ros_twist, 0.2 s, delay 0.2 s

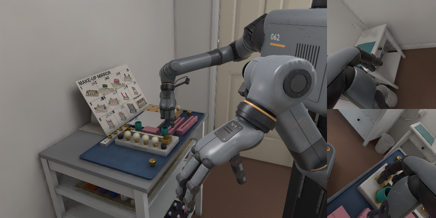R 337 -421 877, -6 -7 -100, 43 90 -9, 36, tips 17 10 124, 27 80 125, 6 44 75, -13 40 67. L 453 203 1042, 0 0 -100, -100 0 0, 96, tips 17 13 122, 29 -106 123, 6 -107 125, -18 -107 121. Camera 627 522 1346, -24 -89 -38, -96 28 -4

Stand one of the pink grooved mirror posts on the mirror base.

right_twist: {linear: {x: -0.189, y: -0.153, z: -0.015}, angular: {x: 0.15, y: -0.02, z: 1.06}}
right_gripper: {position: 0.022}
right_thumb: {thumb_x: 0.003, thumb_y: 0.017, thumb_z: -0.005}
right_index: {index_x: -0.002, index_y: -0.047, index_z: -0.010}
right_middle: {middle_x: 0.000, middle_y: 0.002, middle_z: -0.006}
right_ring: {ring_x: 0.000, ring_y: 0.000, ring_z: 0.000}
left_twist: {linear: {x: 0.000, y: 0.000, z: 0.000}, angular: {x: 0.00, y: 0.00, z: 0.00}}
left_gripper: {position: 0.096}
left_thumb: {thumb_x: 0.000, thumb_y: 0.000, thumb_z: 0.000}
left_index: {index_x: 0.000, index_y: 0.000, index_z: 0.000}
left_middle: {middle_x: 0.000, middle_y: 0.000, middle_z: 0.000}
left_ring: {ring_x: 0.000, ring_y: 0.000, ring_z: 0.000}
